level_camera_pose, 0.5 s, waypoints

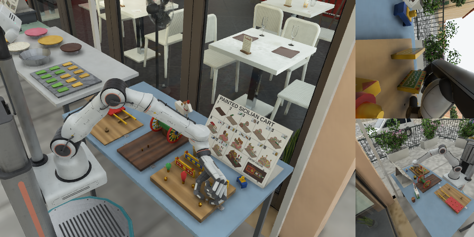R 153 1034 821, -36 70 -62, 86 1 -50, 10, tips 24 44 155, 25 89 157, 9 61 105, -14 57 94, -30 55 84. Base. Camera 1048, 2 59 81, 100 -3 0
R538758455464570438586501450010t500500500i500500500m500500500r500500500l500500500 B500500500

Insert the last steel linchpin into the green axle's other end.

R538758455464570438586501450000t500506500i501490500
